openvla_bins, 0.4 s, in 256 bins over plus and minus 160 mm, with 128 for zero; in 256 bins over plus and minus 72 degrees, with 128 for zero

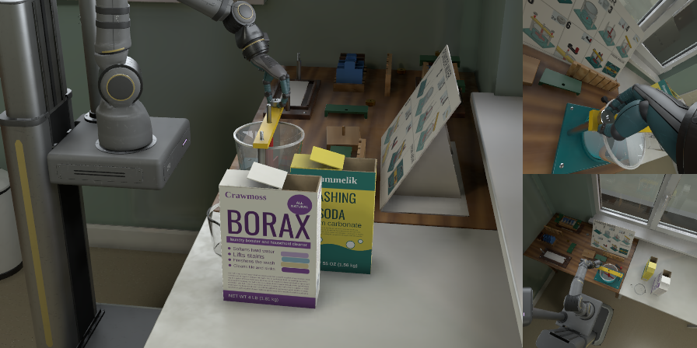R 36 -175 1907, 1 91 42, 74 28 -62, 21, tips 9 23 104, 14 56 105, 3 56 105. Base. Camera 821, -1 -91 -42

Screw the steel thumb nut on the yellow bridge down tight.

129 128 128 128 152 139 18 128 128 128 128 128 128 128 128 128 128 128 128
